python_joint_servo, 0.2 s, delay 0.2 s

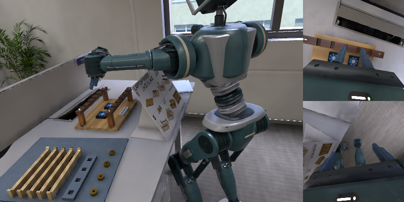R joints 89 44 -80 130 -85 97 -94, 326 -132 209, 0 0 -100, 0 -100 0, 110. L joints 93 67 -97 92 66 -78 75, 531 469 174, 30 32 -90, 74 -68 1, 41. Torso joints 352. Base. Camera -681 702 605, 81 -40 -43, -48 -87 -9
right.servo_j([1.557, 0.760, -1.403, 2.264, -1.477, 1.699, -1.632])
right.gripper.move(0.110)
left.servo_j([1.628, 1.174, -1.693, 1.599, 1.158, -1.367, 1.313])
left.gripper.move(0.041)
torso.move(0.352)
base.move(0.000, 0.000, 0.000)

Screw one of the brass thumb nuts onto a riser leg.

right.servo_j([1.556, 0.761, -1.402, 2.264, -1.477, 1.699, -1.634])
left.servo_j([1.628, 1.173, -1.693, 1.599, 1.157, -1.368, 1.314])
base.move(0.017, -0.035, 0.038)
